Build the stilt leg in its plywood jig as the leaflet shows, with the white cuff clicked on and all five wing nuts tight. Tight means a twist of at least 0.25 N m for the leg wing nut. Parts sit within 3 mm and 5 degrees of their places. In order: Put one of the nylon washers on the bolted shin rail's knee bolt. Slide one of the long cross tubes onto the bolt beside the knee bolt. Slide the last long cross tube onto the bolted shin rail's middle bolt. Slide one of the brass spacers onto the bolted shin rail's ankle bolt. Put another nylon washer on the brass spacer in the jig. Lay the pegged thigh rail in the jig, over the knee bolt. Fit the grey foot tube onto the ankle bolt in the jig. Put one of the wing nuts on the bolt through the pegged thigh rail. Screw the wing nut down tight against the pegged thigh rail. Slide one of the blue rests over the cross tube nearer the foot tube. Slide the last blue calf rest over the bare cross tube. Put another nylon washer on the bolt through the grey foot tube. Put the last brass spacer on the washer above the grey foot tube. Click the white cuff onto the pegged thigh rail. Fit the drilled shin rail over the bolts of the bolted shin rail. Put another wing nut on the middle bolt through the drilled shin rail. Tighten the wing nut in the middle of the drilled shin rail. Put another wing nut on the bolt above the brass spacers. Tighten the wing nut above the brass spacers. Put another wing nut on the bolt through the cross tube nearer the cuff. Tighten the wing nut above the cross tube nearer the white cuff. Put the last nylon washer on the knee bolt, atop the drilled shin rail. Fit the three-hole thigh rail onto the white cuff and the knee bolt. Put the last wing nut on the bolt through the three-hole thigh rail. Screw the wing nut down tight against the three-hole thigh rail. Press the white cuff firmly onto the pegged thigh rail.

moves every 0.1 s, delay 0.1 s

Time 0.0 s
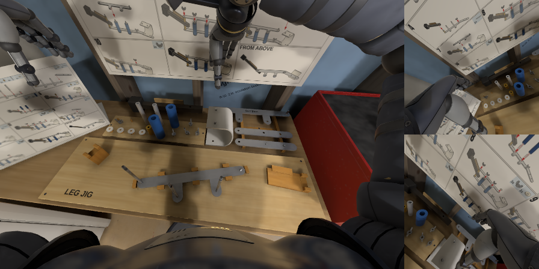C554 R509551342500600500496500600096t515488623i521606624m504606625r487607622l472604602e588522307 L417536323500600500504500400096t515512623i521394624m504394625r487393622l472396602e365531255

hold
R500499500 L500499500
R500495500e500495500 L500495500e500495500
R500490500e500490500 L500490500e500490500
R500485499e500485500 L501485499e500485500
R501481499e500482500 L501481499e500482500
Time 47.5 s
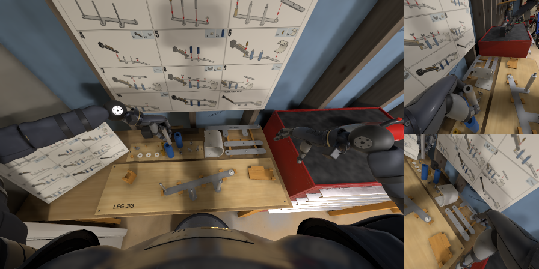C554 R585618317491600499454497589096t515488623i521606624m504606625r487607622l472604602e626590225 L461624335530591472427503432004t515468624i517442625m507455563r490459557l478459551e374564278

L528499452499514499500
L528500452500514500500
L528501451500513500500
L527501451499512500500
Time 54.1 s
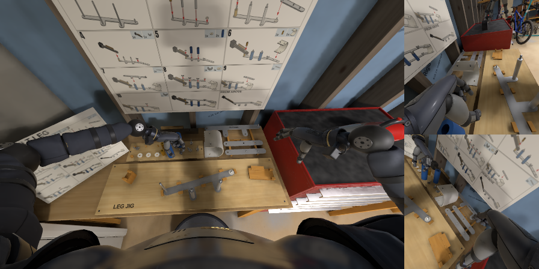C554 R585618317491600499454497589096t515488623i521606624m504606625r487607622l472604602e626590224 L467647332526591467418503443023t516480624i515427625m507457574r490460566l479461560e382576284

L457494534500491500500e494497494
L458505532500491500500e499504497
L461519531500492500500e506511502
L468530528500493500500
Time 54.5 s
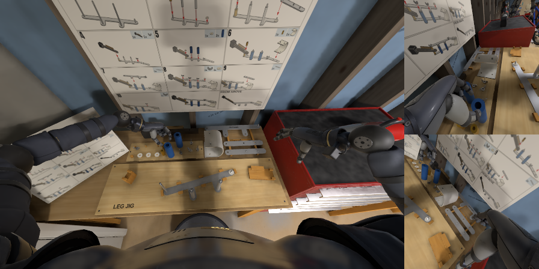C554 R585618317491600499454497589096t515488623i521606624m504606625r487607622l472604602e626590225 L450647348530591471427503432023t516480624i515427625m507457574r490460566l479461560e380575282

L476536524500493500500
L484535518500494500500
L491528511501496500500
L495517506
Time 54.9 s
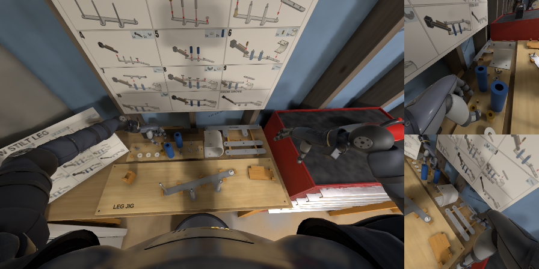C554 R585618317491600499454497589096t515488623i521606624m504606625r487607622l472604602e626590224 L440661357534590473433503426023t516480624i515427625m507457574r490460566l479461560e387584285

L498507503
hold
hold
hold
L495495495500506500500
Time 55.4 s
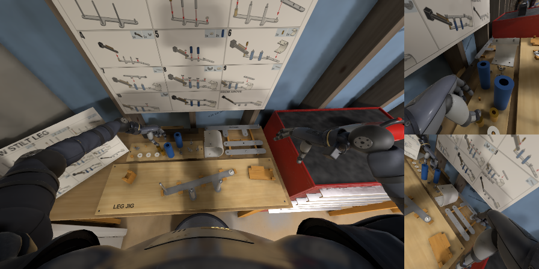C554 R585618317491600499454497589096t515488623i521606624m504606625r487607622l472604602e626590224 L439665358534591474434504425023t516480624i515427625m507457574r490460566l479461560e390587286

L490492489500512500500
L488498488500514500500
L490506490500512500500
L495506494499508500500
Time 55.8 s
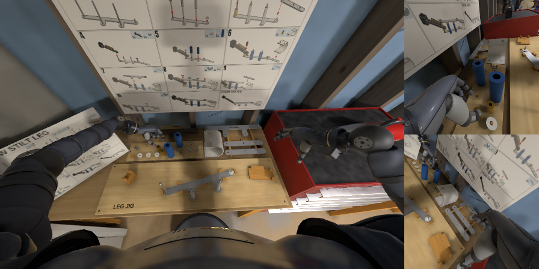C554 R585618317491600499454497589096t515488623i521606624m504606625r487607622l472604602e626590224 L436663355530591470424504435023t516480624i515427625m507457574r490460566l479461560e390587286

hold
L500500500
hold
L500502499
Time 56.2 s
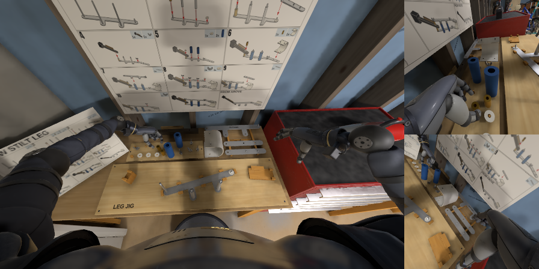C554 R585618317491600499454497589096t515488623i521606624m504606625r487607622l472604602e626590224 L434664353527591468420503441023t516480624i515427625m507457574r490460566l479461560e392587287

L500509499
L499517500e509505504
L499518500
L500515501
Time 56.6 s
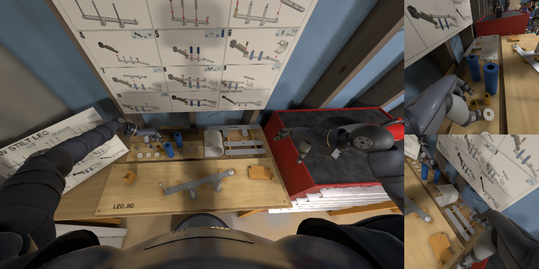C554 R585618317491600499454497589096t515488623i521606624m504606625r487607622l472604602e626590224 L434668353528590467420503441023t516480624i515427625m507457574r490460566l479461560e394589288

L500510500
hold
hold
hold
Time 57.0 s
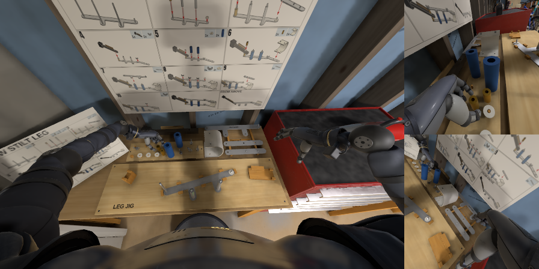C554 R585618317491600499454497589096t515488623i521606624m504606625r487607622l472604602e626590224 L434673353528590468420503441023t516480624i515427625m507457574r490460566l479461560e397591289

Lt500495500i500505500
hold
Lt500495500i500505500
Lt499496500i499505500
Lt499496500i499505500
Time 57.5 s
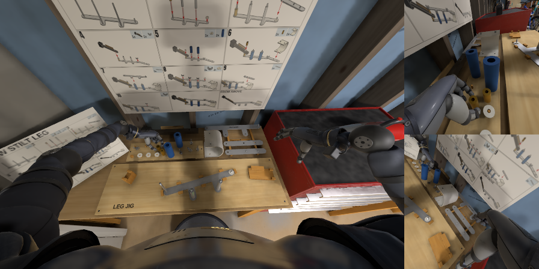C554 R585618317491600499454497589096t515488623i521606624m504606625r487607622l472604602e626590224 L434673353527591468420503441016t516475624i516431625m507457574r490460566l479461560e397591289

Lt500496500i500505500
Lt500496500i501506500
Lt500496500i501506500
Lt500500499i500502500
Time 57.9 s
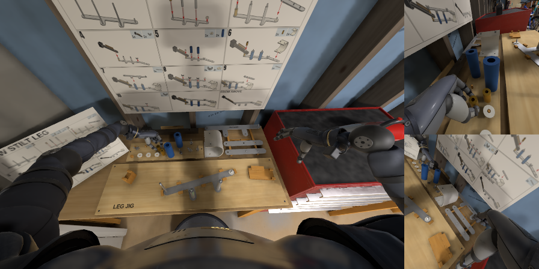C554 R585618317491600499454497589096t515488623i521606624m504606625r487607622l472604602e626590224 L434672353527591468420503441008t515470625i515437626m507457574r490460566l479461560e397591289

L500500499t501494498i501507497r500500499l500500499
Lt501487496i502513495m500500497r500500497l501500497
Lt502482495i503517494
L500494500i503515495m500500497r500500497l501499497
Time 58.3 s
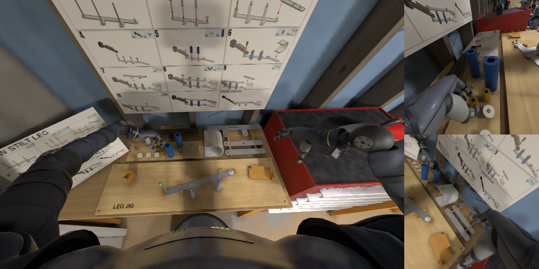C554 R585618317491600499454497589096t515488623i521606624m504606625r487607622l472604602e626590224 L434673353527591468420503441007t515470624i516439625m507457572r490460564l479461558e397591289

L500484500500501500500m500500497r500500497l501499497
L500472500501504500500m500500497
L501461500500506500500i501516494m500500497r500500497l500500498
L501454499500508500500
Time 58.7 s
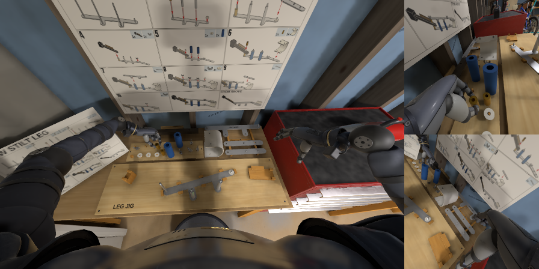C554 R585618317491600499454497589096t515488623i521606624m504606625r487607622l472604602e626590224 L434664353526591467417503444006t515469624i517439625m507457568r490460561l479460555e393588288

L502450496500510500500m500500497r500499497l500500498e485473501
L505450490500512500500e485473499
L508452482499513500500m500500497l500499498e484475493
L510458472499513500500e483481490
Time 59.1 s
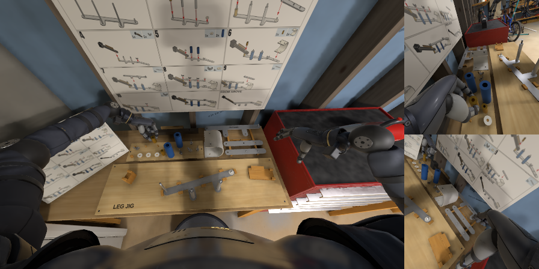C554 R585618317491600499454497589096t515488623i521606624m504606625r487607622l472604602e626590224 L435643350520591464410503457006t515469624i515439625m507456565r490459558l479460553e386577287

L513466464499513499500m500499498r500499499l500499499e482483486
L515476457499513499500
L517485453500513499500
L518492452500513500500r499499499l500499499
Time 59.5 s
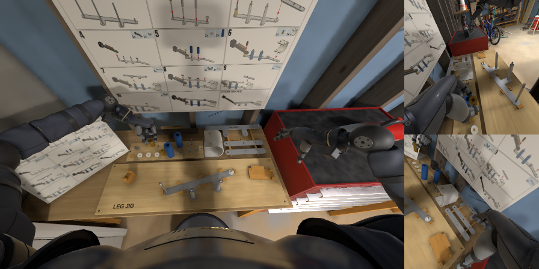C554 R585618317491600499454497589096t515488623i521606624m504606625r487607622l472604602e626590224 L441630333513591460403503476007t515469624i515439625m507456563r490458557l478459551e378569282

L519498451499513500500
L519500450499513499500e492498488
L518501450499512499500e493498489
L517502453499511500500e494498491
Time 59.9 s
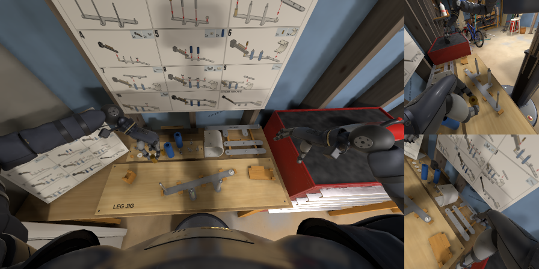C554 R585618317491600499454497589096t515488623i521606624m504606625r487607622l472604602e626590224 L448629311505591459400503495007t515469624i515439625m507455563r490457556l478458551e373568275

L516504457500509500500
L513505465500507500500
L509508475499505500500
L505508485
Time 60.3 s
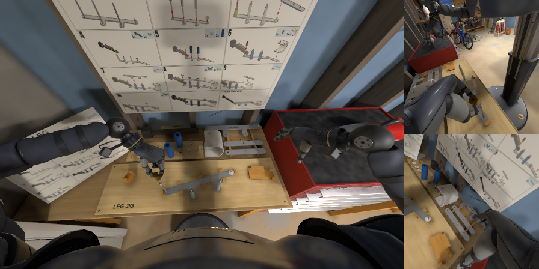C554 R585618317491600499454497589096t515488623i521606624m504606625r487607622l472604602e626590225 L454631294499591458400503508007t515469624i515439625m507455563r490457556l478458551e371568272

L502504494500501499500
L500500500
hold
hold
L500501500
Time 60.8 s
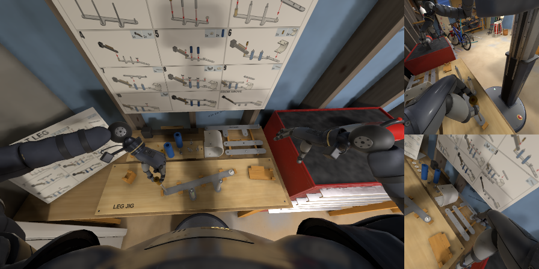C554 R585618317491600499454497589096t515488623i521606624m504606625r487607622l472604602e626590224 L455633292499591458401503510007t515469624i515439625m507455563r490457556l478458551e372570271

L501503500
L501504500
L500504500
L500504500
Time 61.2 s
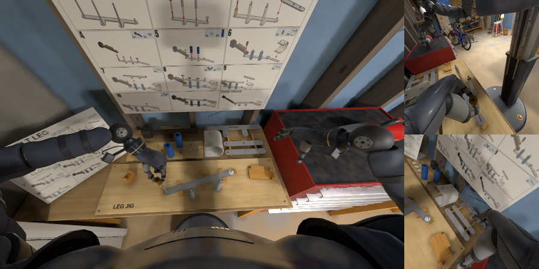C554 R585618317491600499454497589096t515488623i521606624m504606625r487607622l472604602e626590224 L455634292499591458401503509007t515469624i515439625m507455563r490457556l478458551e372570271

L500504500
L500504500
L500505500
L500505500
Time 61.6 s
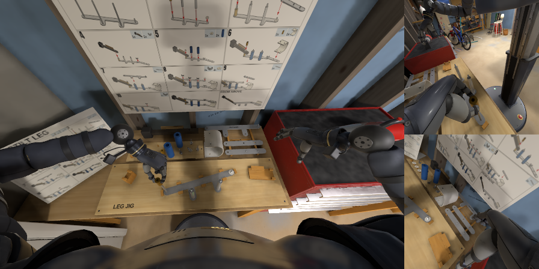C554 R585618317491600499454497589096t515488623i521606624m504606625r487607622l472604602e626590224 L455636292499591458401503510007t515469624i515439625m507455563r490457556l478458551e372571272

L500504500
L500503500
hold
hold
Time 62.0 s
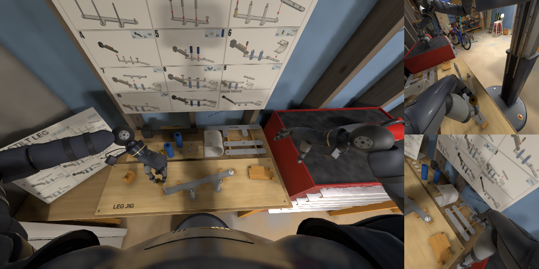C554 R585618317491600499454497589096t515488623i521606624m504606625r487607622l472604602e626590224 L455638292499591458401503510007t515469624i515439625m507455563r490457556l478458551e372572272

hold
L500508499
L500518499
L500528500500500501500e506509505
L500534500e508512506
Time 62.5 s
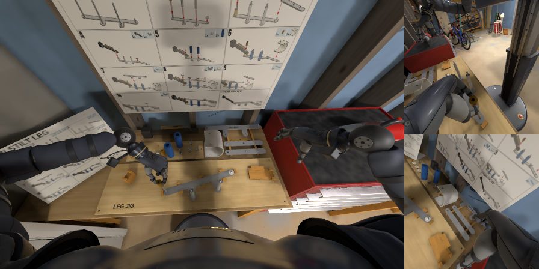C554 R585618317491600499454497589096t515488623i521606624m504606625r487607622l472604602e626590224 L455642292499591458401503510007t515469624i515439625m507455563r490457556l478458551e373574272

L500537500e509517504
L500539500e509518503
L500537500e510516504
L500533500
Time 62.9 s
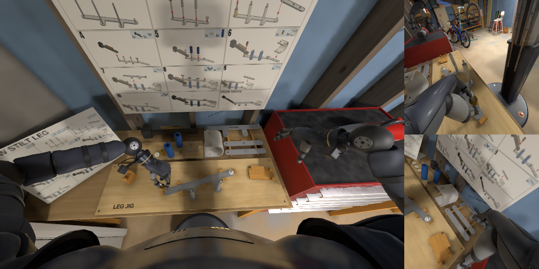C554 R585618317491600499454497589096t515488623i521606624m504606625r487607622l472604602e626590224 L455658292498591458400503509007t515469624i515439625m507455563r490457556l478458551e377580274

L500525500
L500517500
L500508500
hold
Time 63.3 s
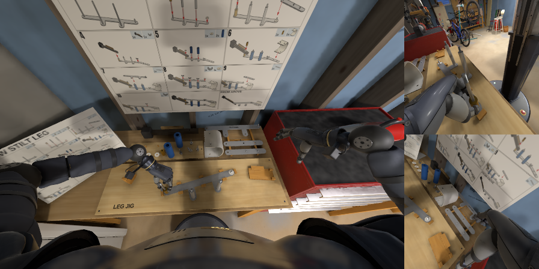C554 R585618317491600499454497589096t515488623i521606624m504606625r487607622l472604602e626590224 L455669292498591458400503509007t515469624i515439625m507455563r490457556l478458551e381586275

L499500500
hold
L500500500t502487496i502512496
Lt501496499i501504499
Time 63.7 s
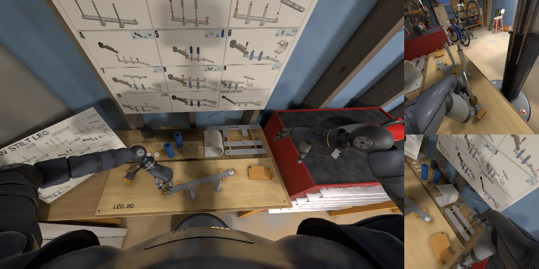C554 R585618317491600499454497589096t515488623i521606624m504606625r487607622l472604602e626590224 L455670292498591458400503509007t515469624i515439625m507455563r490457556l478458551e381587275

Lt500501500i500499500
L500499500t500502500i500498500
Lt500503500i500497500
Lt500504500i500496500
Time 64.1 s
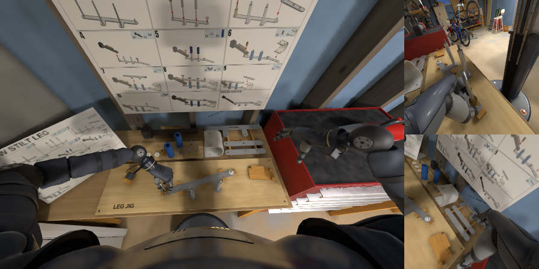C554 R585618317491600499454497589096t515488623i521606624m504606625r487607622l472604602e626590224 L455670292498591458400503509010t515471624i515437625m507455563r490457556l478458551e381587275

Lt500510500i500489500m500499503r500500503l501502504
Lm500500506r500501504l500501503
Lm499500506r500502507l501502506
Lm499500506r500500504l500501503
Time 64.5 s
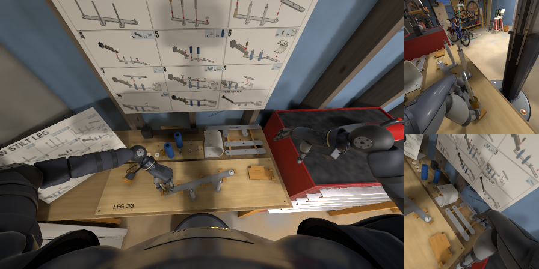C554 R585618317491600499454497589096t515488623i521606624m504606625r487607622l472604602e626590224 L455670292498591458400503509023t515479624i515427625m507455566r490458558l478460553e381586275

Lm500501505r500500504l500500503
Li500499500m500501504l500500502
Lr500500502l501501502
Ll501500501
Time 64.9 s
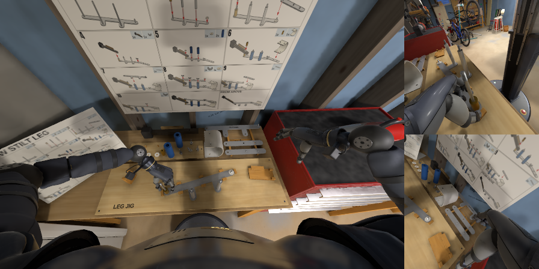C554 R585618317491600499454497589096t515488623i521606624m504606625r487607622l472604602e626590224 L455670292498591458400503509026t515482624i515425625m506456573r490459564l478461558e381586275

L500498500r500501501l501500501
L500490500500499500500r500501501
L500479501500497500500
L499468505500494500500
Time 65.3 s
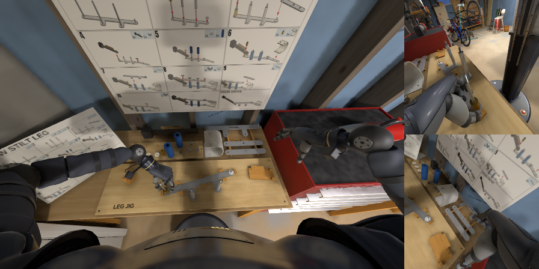C554 R585618317491600499454497589096t515488623i521606624m504606625r487607622l472604602e626590224 L455667292499591458400503508026t515482624i515425625m506456574r490460565l479461559e380586275

L498462511500492500500e487479495
L496461522500490499500e489478498
L495466532500488499500e493483500
L494476542499487500500
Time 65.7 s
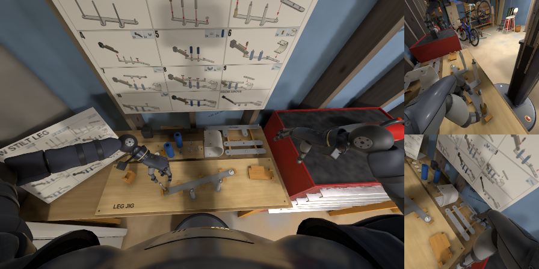C554 R585618317491600499454497589096t515488623i521606624m504606625r487607622l472604602e626590225 L454651299505591459400503495026t515482624i515425625m506456574r490460566l479461559e375577273

L492487547499486500500
L489494549500485500500
L484498548500485500500
L476500544500485500500
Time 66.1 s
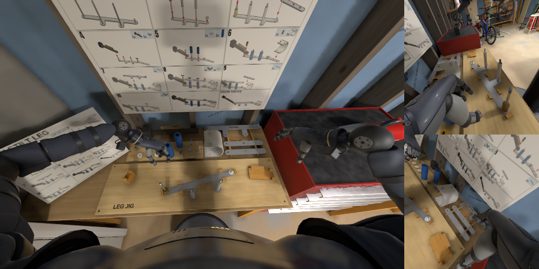C554 R585618317491600499454497589096t515488623i521606624m504606625r487607622l472604602e626590224 L451646319514591460404503474026t515482624i515425625m506456574r490460566l479461559e376575275

L467501537500485500500e499497500
L458501525500484500500
L451501514501484500500
L449507507501485500500
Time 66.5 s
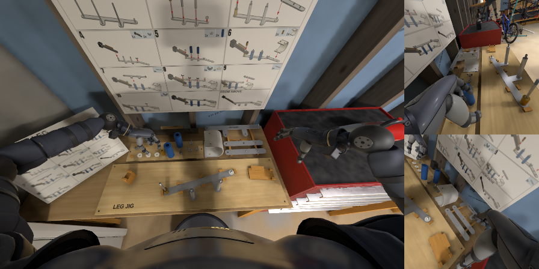C554 R585618317491600499454497589096t515488623i521606624m504606625r487607622l472604602e626590224 L435646333523590464412503452026t515482624i515425625m506456574r490460566l479461559e375575275

L451513506500486500500
L457524507500487500500
L464533510500488500500e504510499
L473536511500489501500
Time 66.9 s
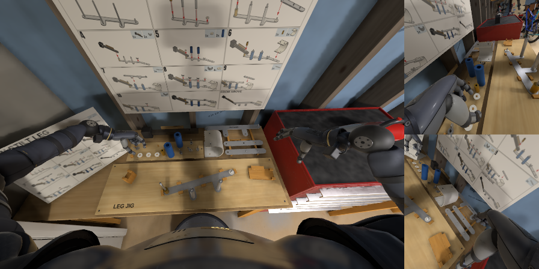C554 R585618317491600499454497589096t515488623i521606624m504606625r487607622l472604602e627590225 L416654337530590470424504435026t515482624i515425625m506456574r490460566l479461559e372576269

L480534511500491501500
L487529508500493500500
L492521506500495500500
L497511503
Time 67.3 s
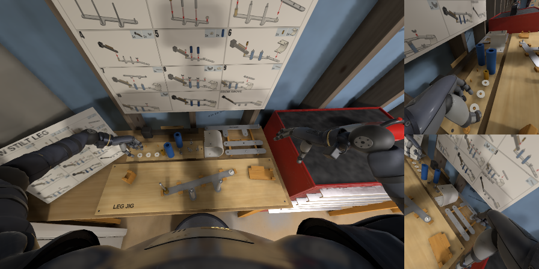C554 R585618317491600499454497589096t515488623i521606624m504606625r487607622l472604602e626590224 L408667341534590473433503426026t515482624i515425625m506456574r490460566l479461559e377583271

L500503501
hold
hold
L500508500
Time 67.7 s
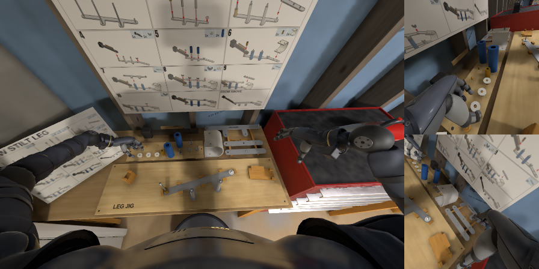C554 R585618317491600499454497589096t515488623i521606624m504606625r487607622l472604602e626590224 L407669342534590474434503425026t515482624i515425625m506456574r490460566l479461559e378585272

L500516500501500500500
L501518500
L500515500
L500508500
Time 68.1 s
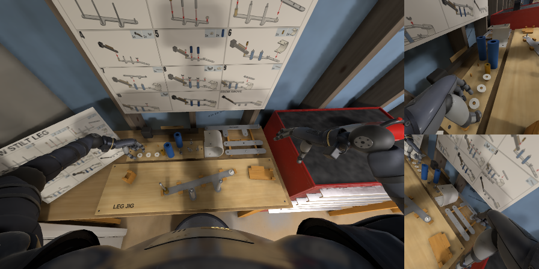C554 R585618317491600499454497589096t515488623i521606624m504606625r487607622l472604602e626590224 L408675342534591474434504425026t515482624i515425625m506456574r490460566l479461559e381589274

L500503499
L499500500500500501500
hold
L500500500
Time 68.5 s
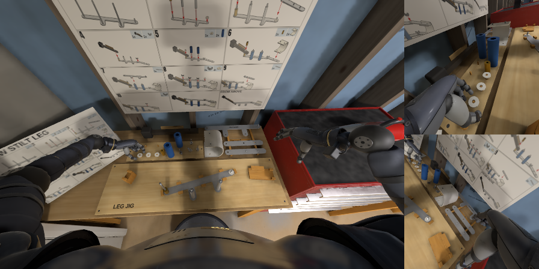C554 R585618317491600499454497589096t515488623i521606624m504606625r487607622l472604602e626590224 L407676342533591474434503425026t515482624i515425625m506456574r490460566l479461559e383590275

Lt500496500i500504500
Lt500495500i500505500
hold
Lt499496500i499505500
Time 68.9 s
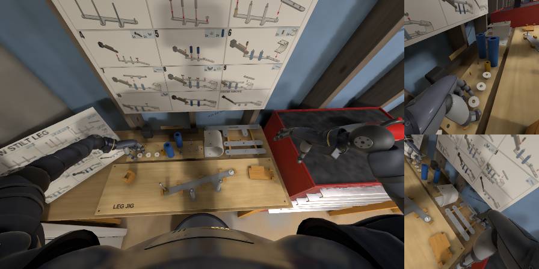C554 R585618317491600499454497589096t515488623i521606624m504606625r487607622l472604602e626590224 L407677342533591474434503425021t516478624i516428625m506456574r490460566l479461559e383590274

Lt499496500i499505500
Lt500496500i500505500
Lt500496500i500506500
Lt500499500i500503500
Lt500496499i500505499
